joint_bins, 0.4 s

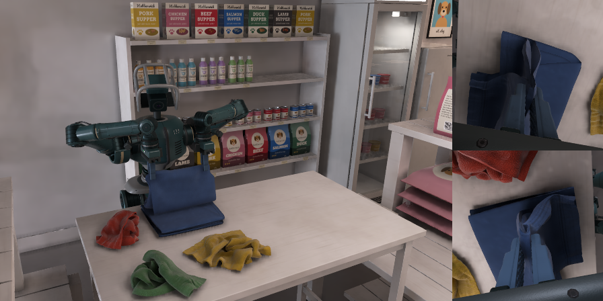R joints 123 41 -100 98 -65 98 -31, 442 -182 1099, 3 0 -100, -100 5 -3, 11. L joints 125 17 -104 83 -59 91 -30, 462 44 1100, 4 1 -100, 100 -4 4, 8. Torso joints 345. Base. Camera 1884 -667 1723, -82 47 -33, 49 87 1

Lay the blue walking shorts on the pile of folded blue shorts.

113 119 123 108 120 122 115 13 113 120 123 107 121 125 114 10 128 128 128 128
